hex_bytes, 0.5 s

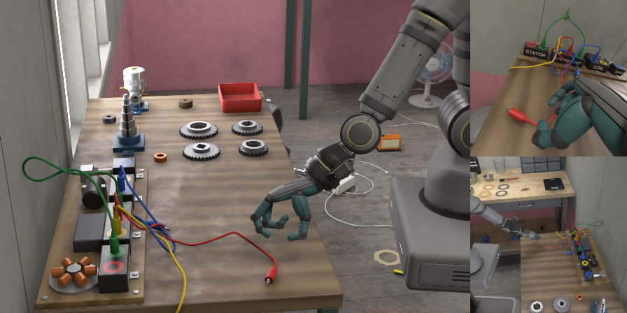R 68 600 946, -14 88 -46, -95 0 30, 16, tips 14 20 91, 14 60 92, 5 37 63. Camera 645, 0 43 90, 100 0 0

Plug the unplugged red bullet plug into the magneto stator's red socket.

8B9800A3A7C3694868D038078148008007EC800800800800
